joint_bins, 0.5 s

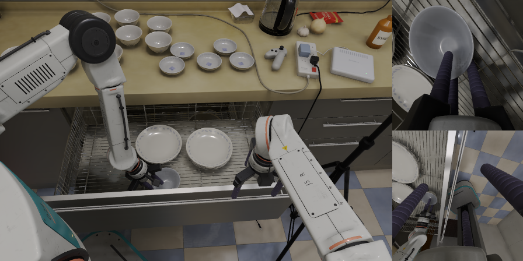R joints 119 57 56 113 74 90 -172, 550 -268 317, 0 0 -100, 26 -97 0, 116. L joints 108 -4 16 120 -9 34 -77, 443 50 39, 27 -28 -92, -94 -28 -19, 32. Torso joints 675. Camera 171 -338 1022, 48 36 -80, 65 -76 4

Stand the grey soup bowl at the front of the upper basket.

128 128 128 128 128 128 128 255 151 132 130 149 129 126 131 71 128
